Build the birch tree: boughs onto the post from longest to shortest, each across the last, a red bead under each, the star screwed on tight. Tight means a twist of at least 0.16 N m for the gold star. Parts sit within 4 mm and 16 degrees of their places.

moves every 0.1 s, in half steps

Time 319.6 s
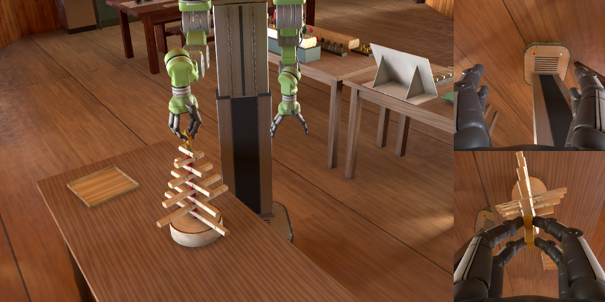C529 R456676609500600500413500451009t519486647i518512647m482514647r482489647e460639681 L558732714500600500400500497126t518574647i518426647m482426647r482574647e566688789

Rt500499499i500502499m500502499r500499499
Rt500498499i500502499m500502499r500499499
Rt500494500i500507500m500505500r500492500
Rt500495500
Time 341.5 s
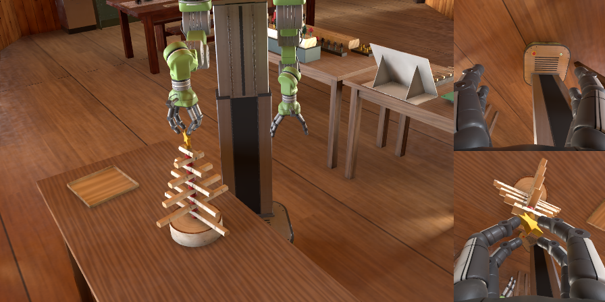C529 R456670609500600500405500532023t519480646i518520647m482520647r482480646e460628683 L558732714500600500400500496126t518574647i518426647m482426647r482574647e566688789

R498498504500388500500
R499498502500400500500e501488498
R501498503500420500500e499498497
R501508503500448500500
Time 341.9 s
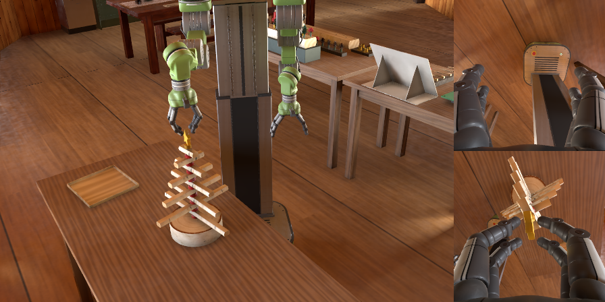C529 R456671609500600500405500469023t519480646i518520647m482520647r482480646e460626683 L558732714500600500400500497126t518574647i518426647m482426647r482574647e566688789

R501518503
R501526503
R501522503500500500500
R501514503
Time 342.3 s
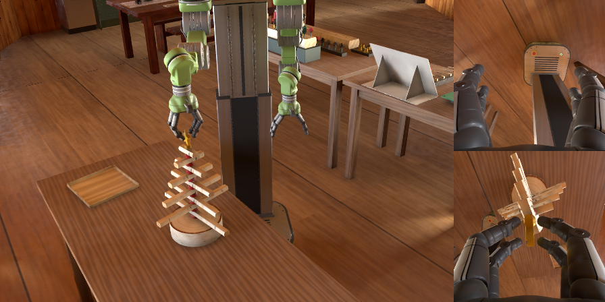C529 R456675609500600501407500463023t519480646i518520647m482520647r482480646e460630684 L558732714500600500400500497126t518574647i518426647m482426647r482574647e566688789

hold
hold
hold
Rt500505500i500495500m500495500r500505500
hold
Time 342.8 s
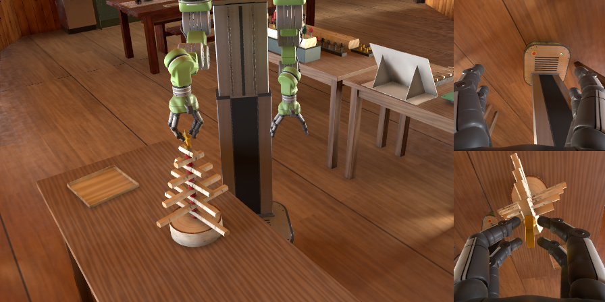C529 R456676609500600500407500463021t519481646i518519647m482519647r482481646e460630684 L558732714500600500400500496126t518574647i518426647m482426647r482574647e566688789

Rt500505500i500495500m500495500
Rt500505500i500494500m500495500r500505500
Rt500505500i500495500m500495500r500505500
Rt500505500i500494500m500499500r500505500
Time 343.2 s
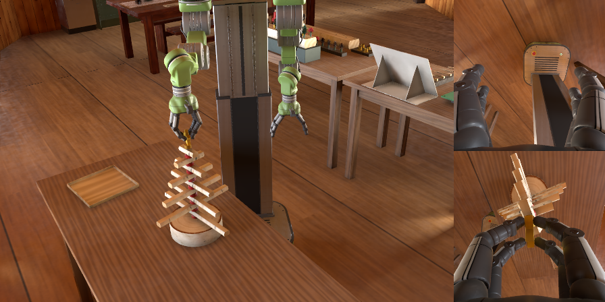C529 R456676608500600500407500463010t519487647i518513647m482514647r482487647e460630684 L558732714500600500400500497126t518574647i518426647m482426647r482574647e566688789

Rt500499500i500499499r500505500
Rt500505498i500492497m500491497r500506498
Rt500515493i500479490m500477490r500518491
Rt500523488i500467481m500466481r500529482
R501500503500512500500t500525486i500465478m500464478r500532479
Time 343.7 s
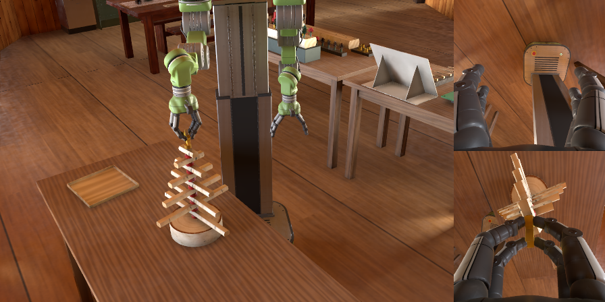C529 R456676609500600500407500464006t519489646i518511647m482512647r482490646e460630684 L558732714500600500400500497126t518574647i518426647m482426647r482574647e566688789

R501498503500534500500
R500498504500562500500m500466479
R500498504500588500500
R501498503500604500500
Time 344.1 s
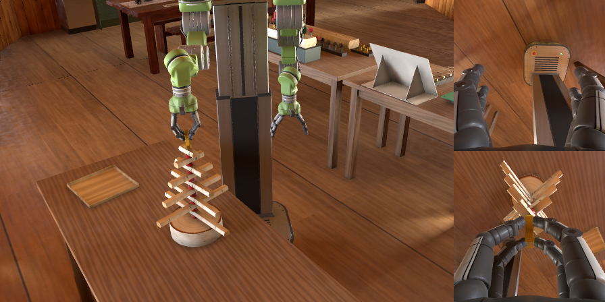C529 R456676608500600500400500503005t519489646i518511646m482512646r482490646e460633683 L558732714500600500400500496126t518574647i518426647m482426647r482574647e566688789

R500498504500608500500e500512496
R500498504500610500500
R498498504500608500500e501502498
R500498504500608500500e500496500
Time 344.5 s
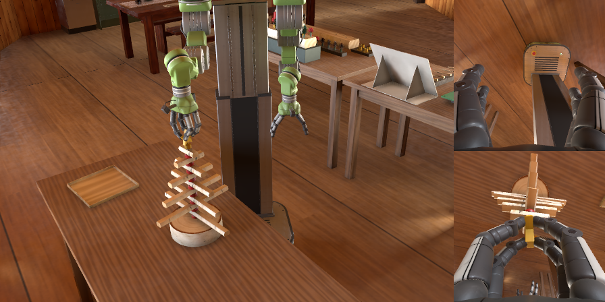C529 R456676608501600500431500572005t519489646i518511646m482512646r482490646e460635683 L558732714500600500400500496126t518574647i518426647m482426647r482574647e566688789

R500498504500608500500
R500498504500608500500e501500498
R500498504500608500500e501494498
R500498504502610501500
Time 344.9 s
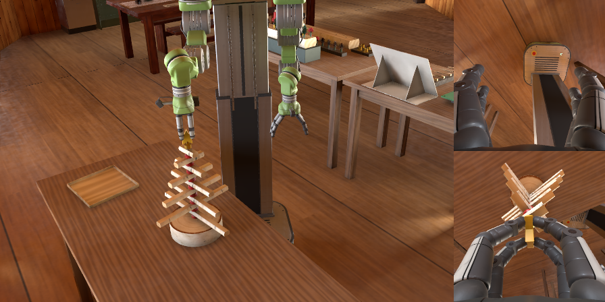C529 R456676608500600500501500600005t519489646i518511646m482512646r482490646e460635683 L558732714500600500400500497126t518574647i518426647m482426647r482574647e566687789

R499496506502610501500e500500496 Le499504497
R500498504500610500500e501500498
R500498504500610500500e500500500
R499496506500608500500e501500498
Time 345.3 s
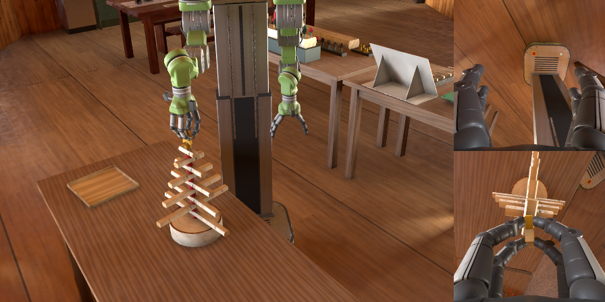C529 R456676608500600500571500570005t519489646i518511646m482512646r482490646e460635683 L558732714500600500400500496126t518574647i518426647m482426647r482574647e566687789

R499496506500608500500e501500498
R502496505500608500500e501498498
R502496505500608500500e501498498
R502496505500610500500e501498498
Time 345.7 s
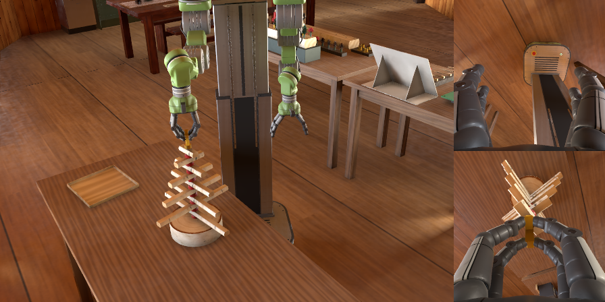C529 R456676608500600500600500501005t519489646i518511646m482512646r482490646e460635683 L558732714500600500400500497126t518574647i518426647m482426647r482574647e566687789

R502496505500610500500e499498497
R502496505500608500500e499496497
R502496505500608500500e499498497
R502496505500608500500e499500497
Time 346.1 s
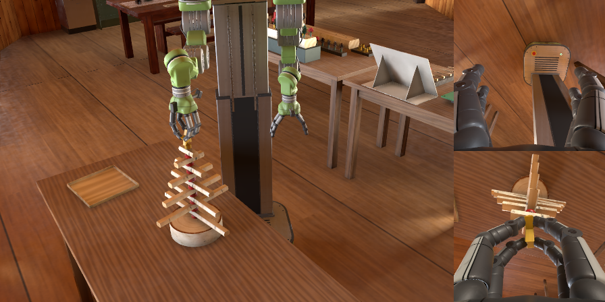C529 R456676608500600500572500431005t519489646i518511646m482512646r482490646e460635683 L558732714500600500400500497126t518574647i518426647m482426647r482574647e566687789

R502496505500610500500e499500497
R502496505500608500500e501498498
R503496504500610500500e501498498
R503496504500608500500e499500497
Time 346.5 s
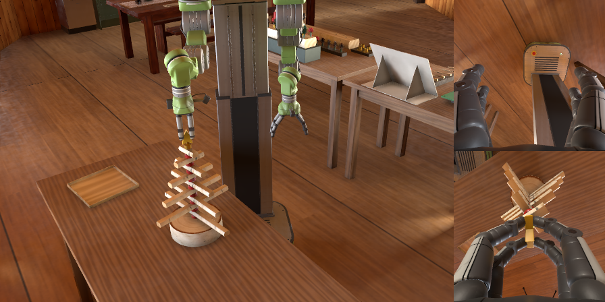C529 R456676608500600500503500400005t519489646i518511646m482512646r482490646e460635683 L558732714500600500400500497126t518574647i518426647m482426647r482574647e566687789

R503496504500608500500
R503496504500600500500
R501496503500588500500
R501496503500566500500
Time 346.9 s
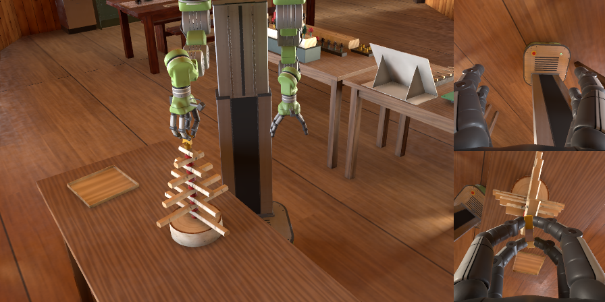C529 R456676608500600500437500422005t518489646i518510646m482512646r482491646e460638682 L558732714500600500400500496126t518574647i518426647m482426647r482574647e566687789

R501496503500540500500
R501496503500522500500
Ri500468480r500530481
hold
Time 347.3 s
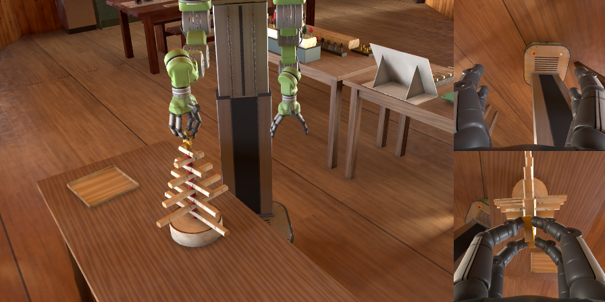C529 R456676608500600501423501436005t518488647i518509646m482513647r482492645e460639681 L558732714500600500400500496126t518574647i518426647m482426647r482574647e566687789

hold
Rt500514494i500483492m500480492r500516492
Rt500499500i500499500m500499500r500501500
R501494503i500501500m500501500r500499500
Rt500499500i500501500m500501500r500499500
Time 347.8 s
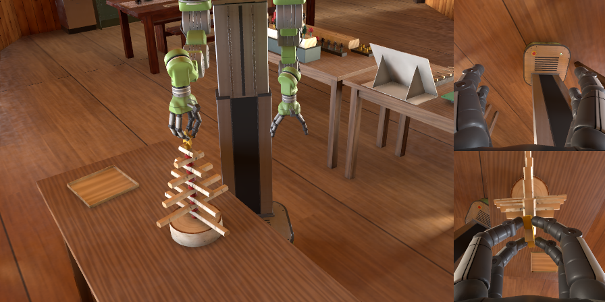C529 R456676608500600501423501436010t518485647i518511647m482516647r482490646e460639681 L558732714500600500400500496126t518574647i518426647m482426647r482574647e566687789

Rt500499499i500502499m500501499r500499499
R500498504t500498499i500502499m500502499r500498499
Rt501492499i500510499m500508499r500489499
Rt501487500i500515501m500513500r500484501
Rt500484500i500519501m500516500r500480501
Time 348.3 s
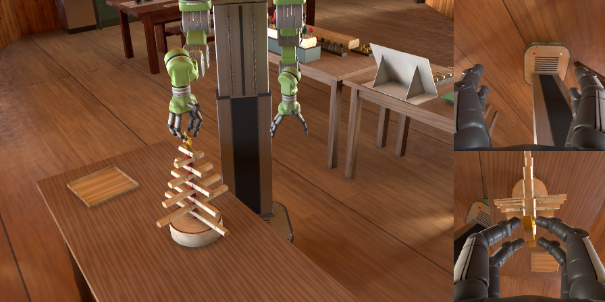C529 R456676609500600500423500437026t518477646i518519646m482523647r482481645e460639681 L558732714500600500400500496126t518574647i518426647m482426647r482574647e566687789

Rt500483500i500520500m500517500r500480501
Rt500483500i500519500m500517500r500481500
Rt500483500i500519500m500518500r500481500
Rt500482500i500519500m500519500r500481500
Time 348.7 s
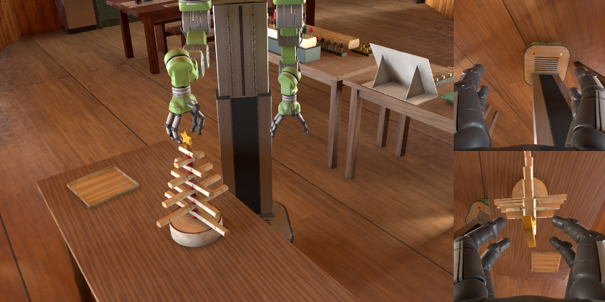C529 R456676608500600501423501437070t518456647i518542647m482543647r482458647e460639681 L558732714500600500400500496126t518574647i518426647m482426647r482574647e566687789

Rt500486500i500516500m500515500r500484500
hold
hold
hold
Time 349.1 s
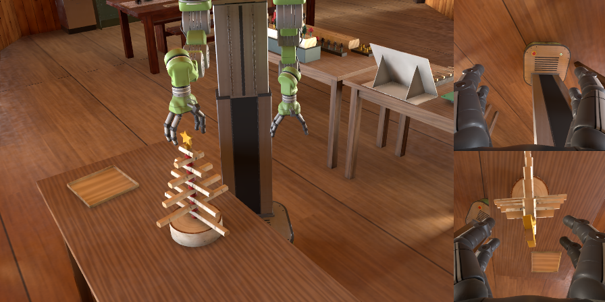C529 R456676609500600501423501437100t518442647i518558647m482557647r482442647e460639681 L558732714500600500400500496126t518574647i518426647m482426647r482574647e566687789

hold
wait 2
R501494503
R501486503499498502500
R498468504
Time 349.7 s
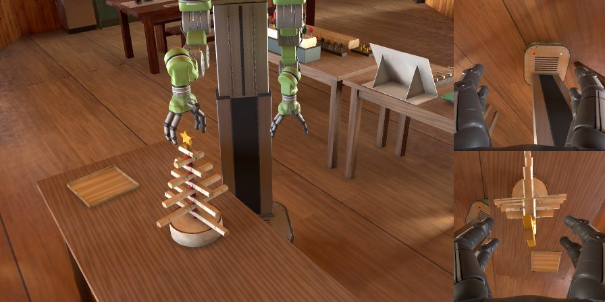C529 R456675608500600500423500436100t518442647i518558647m482558647r482442647e460638681 L558732714500600500400500496126t518574647i518426647m482426647r482574647e566687789

R497450505500496500500
R481442510498490499500
R457452520498478499500
R439466529500470500500
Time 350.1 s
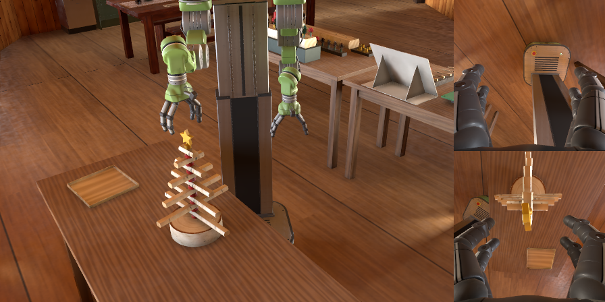C529 R452665610500600499428499430100t518442647i518558647m482558647r482442647e458630682 L558732714500600500400500497126t518574647i518426647m482426647r482574647e566687789

R431474531502466501500e467462523 Le499502497
R429478530502464501500
R432478529500464500500
R440478527500468500500
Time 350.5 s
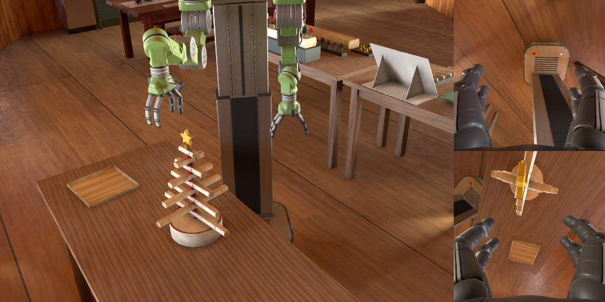C529 R438660616500600499448499414100t518442647i518558647m482558647r482442647e451624688 L558732714500600500400500496126t518574647i518426647m482426647r482574647e566688789

R448480524500474500500
R460486519502480501500
R475490514502486501500
R489494508
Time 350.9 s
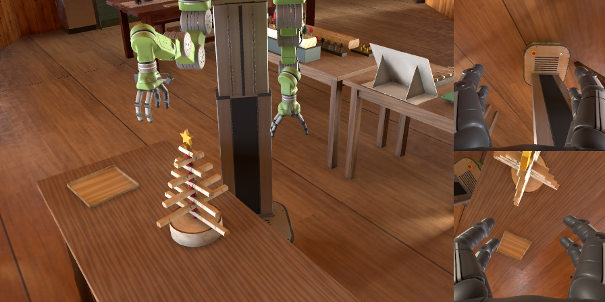C529 R429657619500600500462500407100t518442647i518558647m482558647r482442647e447620690 L558732714500600500400500496126t518574647i518426647m482426647r482574647e566688789

R498496504500498500500
R501498503
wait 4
R501500503
hold
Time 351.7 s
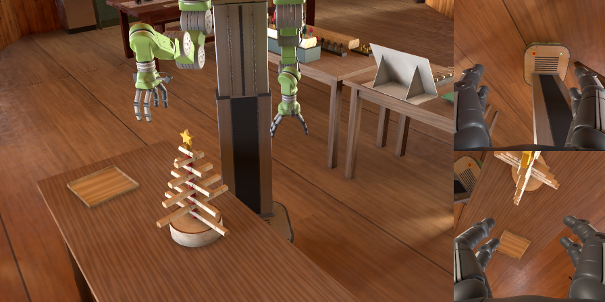C529 R428657620500600500463500407100t518442647i518558647m482558647r482442647e447620690 L558732714500600500400500497126t518574647i518426647m482426647r482574647e566688789

hold
hold
R494502506
R485508510
R468516517
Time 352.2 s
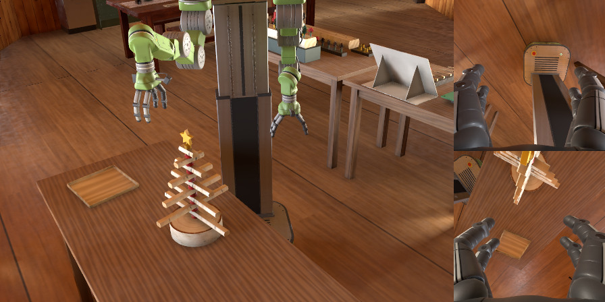C529 R427658620500600500463500407100t518442647i518558647m482558647r482442647e446621691 L558732714500600500400500497126t518574647i518426647m482426647r482574647e566688789

R454524523
R437534528
R428538532
R433536532
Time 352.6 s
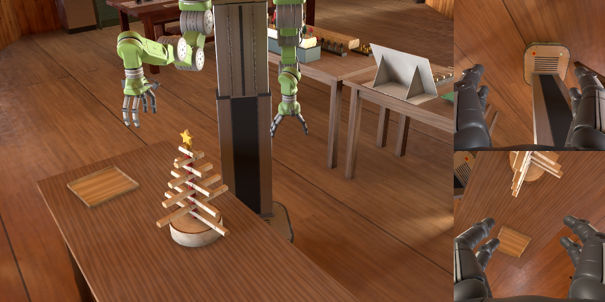C529 R415665625500600500463500407100t518442647i518558647m482558647r482442647e441626694 L558732714500600500400500497126t518574647i518426647m482426647r482574647e566688789

R445530527
R463520519
R480512512
R492504507
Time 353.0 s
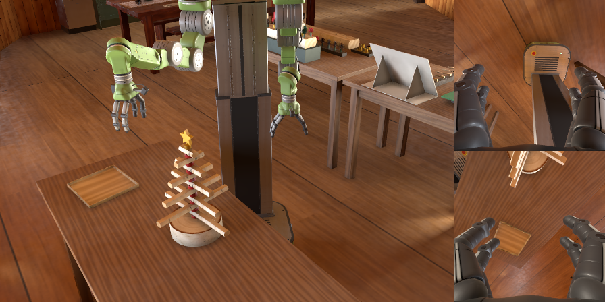C529 R406670629500600500463500407100t518442647i518558647m482558647r482442647e437630696 L557732714500600500400500496126t518574647i518426647m482426647r482574647e566688789

hold
hold
hold
hold
